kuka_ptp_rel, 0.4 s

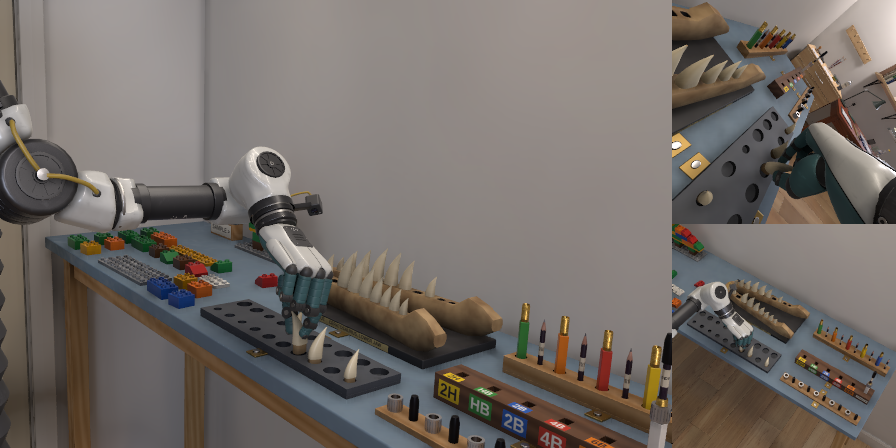R joints 13 20 73 -22 -92 77, 390 -496 853, -21 -6 -98, 7 -100 5, 1, tips 15 36 124, 16 59 125, 6 44 71, -10 40 62, -21 40 56. Torso joints 448. Base. Camera -250 -1221 1195, 68 70 -20, 72 -69 4

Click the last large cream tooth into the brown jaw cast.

PTP_REL {A1 1.28, A2 -2.02, A3 10.00, A4 -1.52, A5 0.84, A6 -16.73}
GRIP(0.0)
SET_middle({middle_x 0.1, middle_y 0.2, middle_z -3.4})
SET_ring({ring_x 0.1, ring_y -0.1, ring_z -3.4})
SET_little({little_x -0.7, little_y 0.6, little_z -2.8})
